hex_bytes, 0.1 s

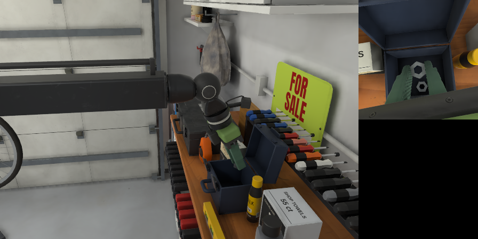R 167 435 681, 40 91 10, 28 -2 -96, 25. Camera 565, 0 40 91, 100 1 0

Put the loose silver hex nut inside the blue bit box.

7CE7FF870800800800FFF
